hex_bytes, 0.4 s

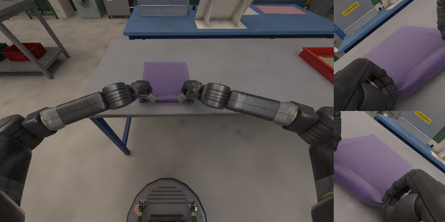R 85 432 392, -16 96 23, -19 -25 95, 1, tips 15 39 124, 21 56 126, 4 55 125, -13 50 122, -27 51 109. L -87 432 390, 15 96 22, -19 25 -95, 1, tips 16 -39 123, 21 -56 125, 4 -54 124, -13 -50 122, -28 -52 110. Base. Head 0 46. Camera 465, 0 81 58, 100 0 0

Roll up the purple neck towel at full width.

7DB8C77869DF85D849FFF8008008008008008008008008008008008008008008007D674477E62285A7B5FFF8017F27FF800800800800800800800800800800800800800800800800800
